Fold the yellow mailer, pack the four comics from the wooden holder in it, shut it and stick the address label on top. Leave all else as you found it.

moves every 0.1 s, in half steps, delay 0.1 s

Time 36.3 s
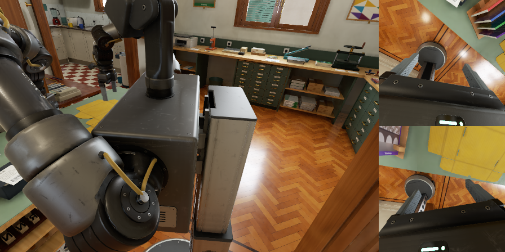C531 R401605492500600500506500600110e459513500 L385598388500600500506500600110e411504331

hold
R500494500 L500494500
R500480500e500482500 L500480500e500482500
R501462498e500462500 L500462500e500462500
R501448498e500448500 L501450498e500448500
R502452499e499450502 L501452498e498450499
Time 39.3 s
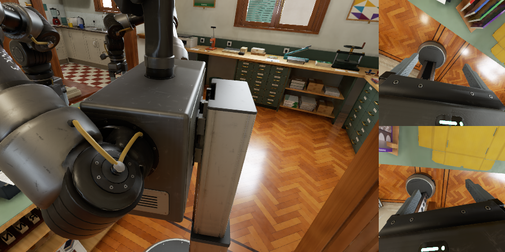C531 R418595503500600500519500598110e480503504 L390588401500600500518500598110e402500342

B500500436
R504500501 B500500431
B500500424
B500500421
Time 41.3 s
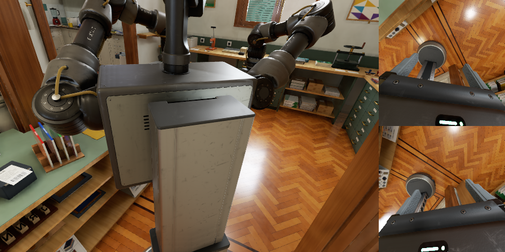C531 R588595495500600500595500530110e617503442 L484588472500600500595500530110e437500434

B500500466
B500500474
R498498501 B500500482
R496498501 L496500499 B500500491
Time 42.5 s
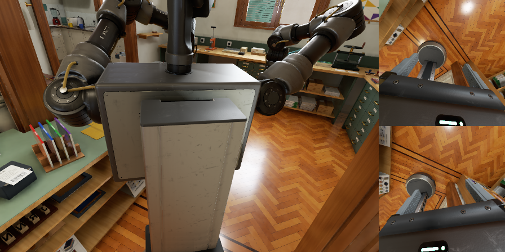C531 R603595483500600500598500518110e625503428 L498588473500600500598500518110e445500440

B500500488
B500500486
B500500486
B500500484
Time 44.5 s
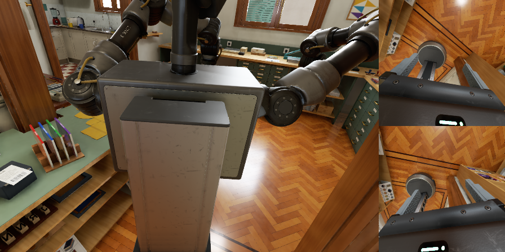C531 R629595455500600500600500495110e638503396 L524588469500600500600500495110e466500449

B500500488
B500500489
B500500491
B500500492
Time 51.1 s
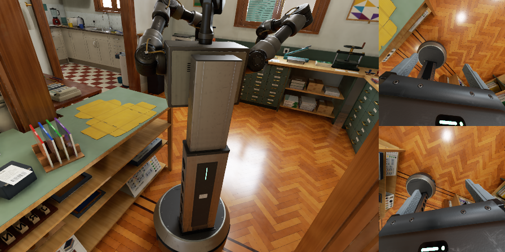C531 R617595607500600500597500526110e640503558 L513588587500600500597500526110e461500548

B500500590
B500500588
B500500588
B500500586
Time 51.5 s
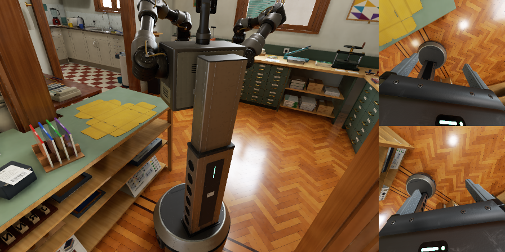C531 R580595627500600500587500549110e615503585 L484588582500600500587500549110e444500530

B500500582
B500500580
B500500575
B500500569
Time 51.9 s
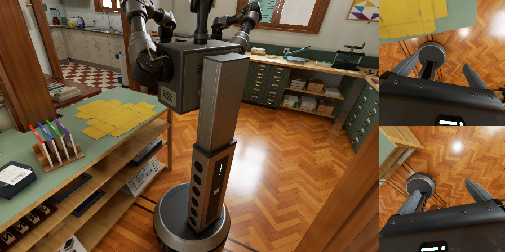C531 R543595636500600500573500568110e587503604 L460588570500600500573500568110e433500511

B500500564
L502500499 B500500558
R502500499 B500500552
L502500501 B500500546
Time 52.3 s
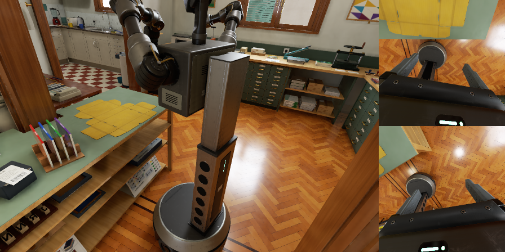C531 R514595637500600500560500580110e564503613 L444588558500600500560500580110e428500496

B500500538
R502498501 L502500501 B500500529
R504498501 B500500521
B500500514
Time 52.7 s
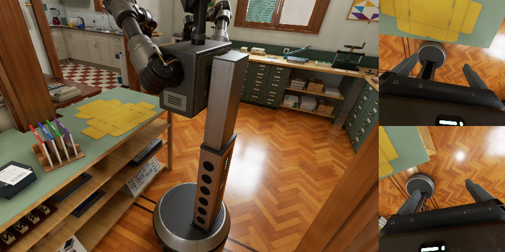C531 R497595636500600500551500586110e552503616 L436588549500600500551500586110e426500487

R504500499 L504498501
hold
hold
R502500501 L500500500
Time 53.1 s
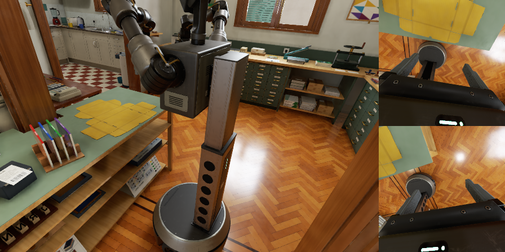C531 R495595635500600500550500587110e551503617 L435588548500600500550500587110e426500486

R500500500
hold
hold
hold
R505500504499502502500
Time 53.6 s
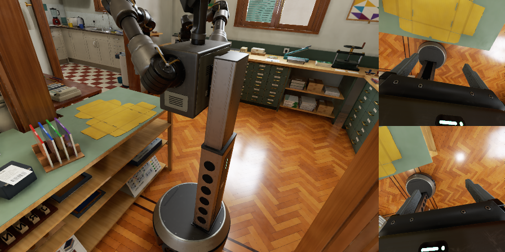C531 R495595635500600500550500587110e551503617 L435588548500600500550500587110e426500487

R510500507499506502500
R519500514499510504500
R526502518500512506500
R533506524499516510500e551522502
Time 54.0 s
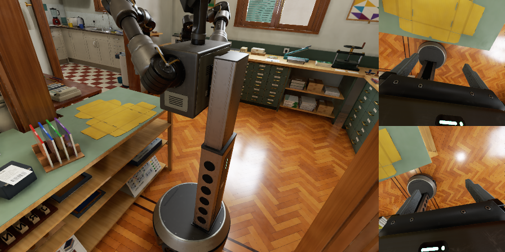C531 R498595638498600500554502584110e555505617 L435588548500600500550500587110e426500487

R537510525497518512500e560528502
R541516526496522513500e564536501
R541524524494524515500e569550505
R540534519492524514500e571560505
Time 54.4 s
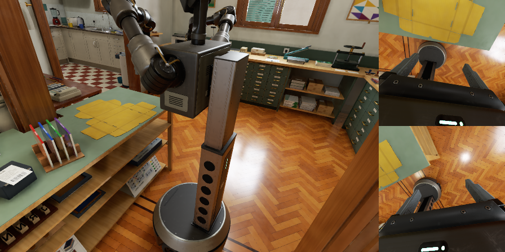C531 R505598642489599498565509576110e567512617 L435588548500600500550500587110e426500487

R536544514489524516500e566572508
R526556509487522517500
R514564502484522519500
R500572492483518518500e542604512
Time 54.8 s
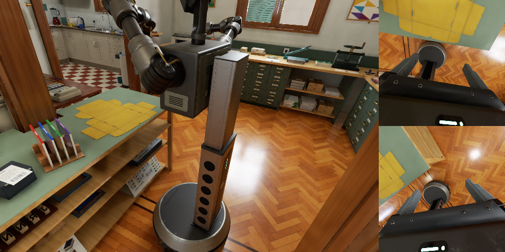C531 R511607644477597492573523564110e579526619 L435588548500600500550500587110e426500487

R482578483483516518500e525614515
R462580473481510516500e509616519
R441578465481506516500e488612522
R424572458482500514500
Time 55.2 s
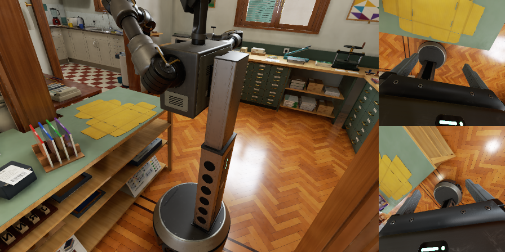C531 R505622640466592483575538554110e582547622 L435588548500600500550500587110e426500487

R406564451484496514500e454604525
R397556445484492512500e434590527
R386544441487488511500e421580524
R382530438492484508500e408562524
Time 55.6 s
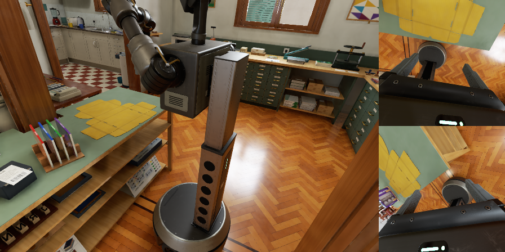C531 R486633630459587471569550553110e571565627 L435588548500600500550500587110e426500487

R382520438496480507500e400548522
R386510439499480504500e397530519
R392500441501478502500e396518515
R401492446506480502500e399506512
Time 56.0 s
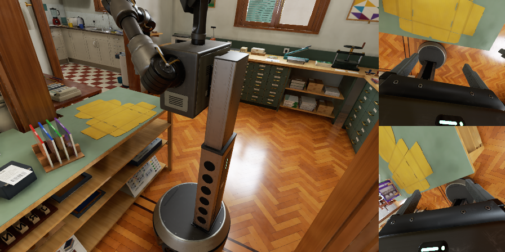C531 R465636619461585464560553560110e551572631 L435588548500600500550500587110e427500487

R410486452508480502500e407496507
R421482457510482503500e414488505
R431482464510482501500e418482502
R440480469510484501500e432478500
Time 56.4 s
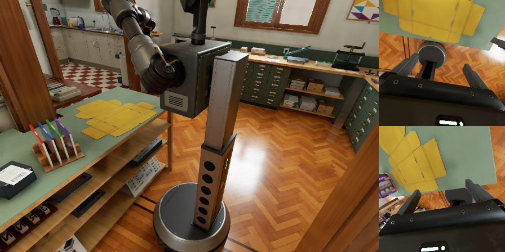C531 R449633611465587464551550570110e534571632 L435588548500600500550500587110e426500487

R451482476510488501500e442480499
R462484481508490500500e455478498
R473488486506492500500
R484490491504494499500
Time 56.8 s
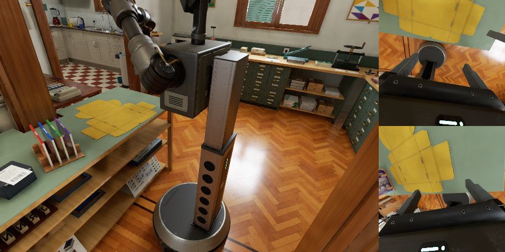C531 R441630607467588467546546576110e525567631 L435588548500600500550500587110e426500487

R491496495
hold
hold
hold
R481500493506502500500 L475516491499470498500
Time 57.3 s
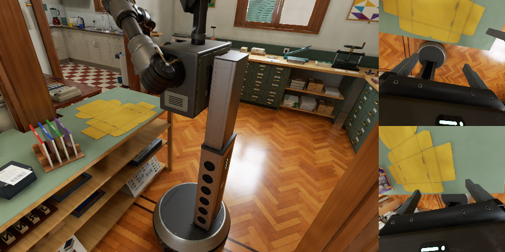C531 R440630607468589467545545577110e523567631 L435588548500600500550500587110e426500487

R462502487513502499500 L450532484498442493500
R445504481519502499500e439486489 L431544479498422491500
R441506482519502497500e437474487 L427546478498420491500
R443502482519500497500 L429546478498418491500
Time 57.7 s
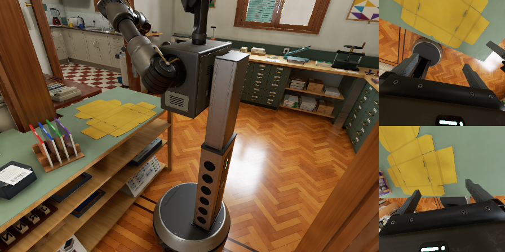C531 R433631604468591475546538580110e514564629 L426594546504600499516500599110e416507484

R448500484517500498500 L433542481498420491500
R450502484517502498500 L436544482500420492500
R448504484517502498500 L434544484502420492500
R447504483519502499500 L432544483502420492500
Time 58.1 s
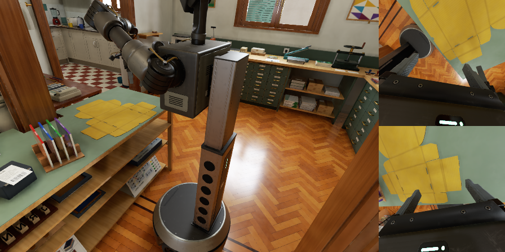C531 R423631601469594486547528584110e501562625 L414602542510600502464501593110e404517478

R445504483519500499500 L429544480504420493500
R447504483517502498500e432478467 L431544481504420493500
R448504484517502498500e432474462 L432544483505420495500
R452506485517502498500e436478462 L430544485507420496500
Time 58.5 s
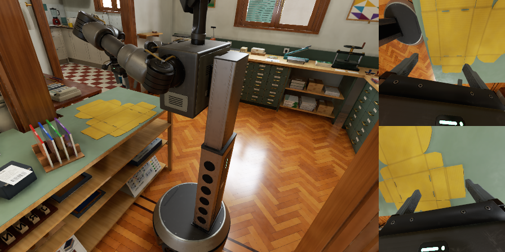C531 R413632598470595497548518586110e489559619 L401610539512599510422503563110e395527470

R454512485515500498500e442490461 L428542484507420496500
R460522487513500499500 L428546482509420496500
R460522489511500499500 L428542484509418496500
R466526488508502500500 L428544482509420498500
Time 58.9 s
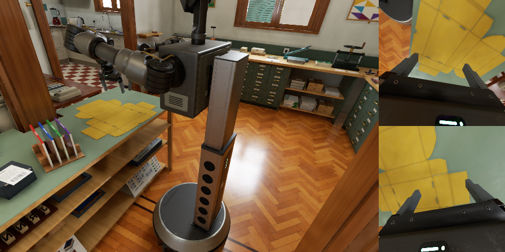C531 R405635596471596506548509587110e479559612 L387619536506598520401503516110e387537461

R468532489506502500500 L428544484508420500500
R474540491 L426544482508420502500
R477546492504500499500 L424546481510418503500
R481548493 L428554482508422502500
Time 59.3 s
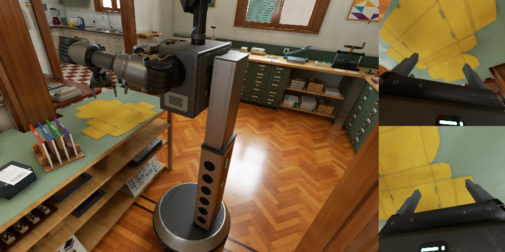C531 R399641594472596509549506587110e473563607 L373627532494597525407504464110e384546456

R483544493 L433570481506424502500
R488532497 L441590482503428503500
R494518498 L450604484501434502500
R496508499 L468582489501454502500
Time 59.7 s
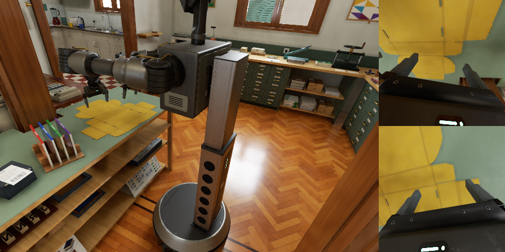C531 R396649593472596511549505587110e471567604 L361641529481596522435505424110e384558457

R499506498 L483546495499474502500
R499504498 L494516498
hold
hold
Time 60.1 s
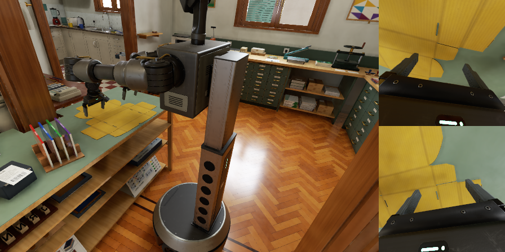C531 R395650592472595511549505587110e470567603 L358650528477596519448505414110e385563459

hold
R500500500
R493520502 L493520502
R481558507 L483556510
R475586510 L477584514
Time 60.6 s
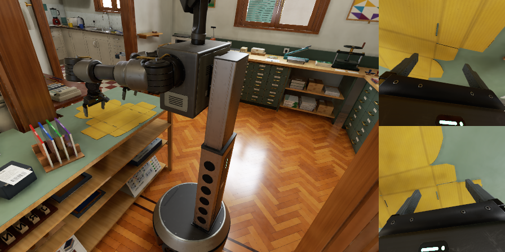C531 R395652593472595511549505587110e469570601 L357652528477596519448504415110e386565460

R472588511 L475588516
R479568509 L480570511502500501500
R488548505 L490548506
R498526501 L498526501
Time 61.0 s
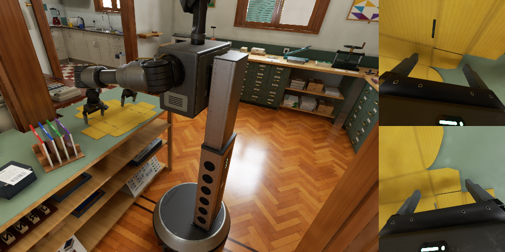C531 R390667595473596510549505587110e466578594 L353667531478596519448505415110e390575466

R500512500
R500508500
hold
hold
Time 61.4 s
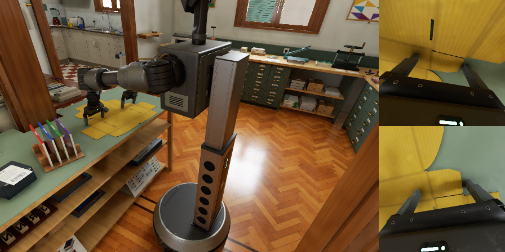C531 R390668595472595511549504587110e465579593 L352668531477595519448504415110e391576467

R497504495 L503504503
R494500490 L506502508
R494500486 L509502513
R492500483 L510502515
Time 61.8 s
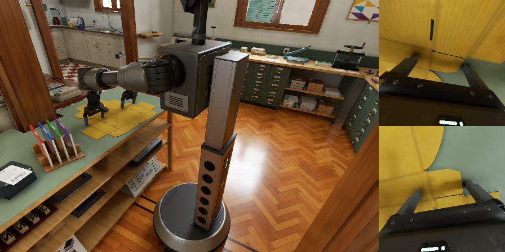C531 R390668594473595512549504587110e465579593 L353668531476595519448504415110e391575467

R494498490498500501500 L509498513
R497494495 L506494508
R497486495 L504486507
R496478493 L504478507
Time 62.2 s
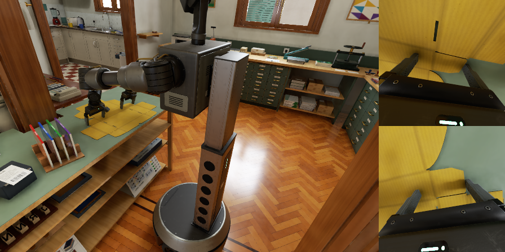C531 R389668593473596511549504587110e465579593 L353668532477595518448504414110e391575468

R496470491497500503500 L506470510505502497500
R495462488495498505494 L509464511505502495494
R493456488490496506500 L511458513510504494500
R492454485485494508482 L512454516515504492483
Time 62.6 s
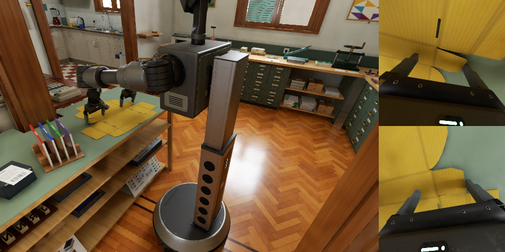C531 R389663592471595510549506587110e466576596 L354663532478595520448506415105e389571466

R491456481481494509500 L512456516518506488500
R487462472478492513485 L518462526520508487486
R485472471478492513500 L517472528523508486500
R481484464475492514485 L523482536525510486485e487498472
